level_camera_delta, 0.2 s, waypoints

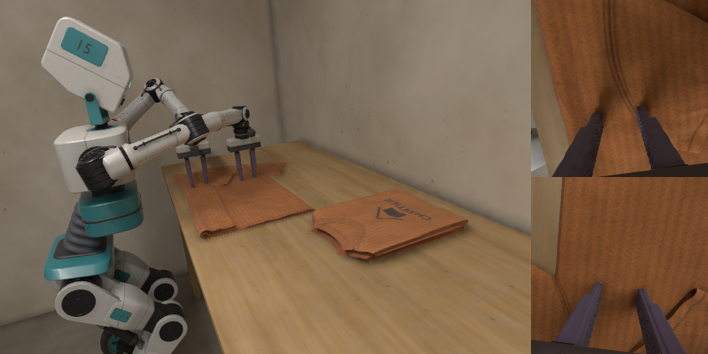R -123 467 1401, 0 100 -1, -93 0 -36, 46. L -322 464 1370, 0 100 -1, 93 0 36, 46. Base. Camera 1284, -3 32 95, 99 10 0

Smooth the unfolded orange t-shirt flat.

R500504500500500500500 L500499500500500500500 B500500500
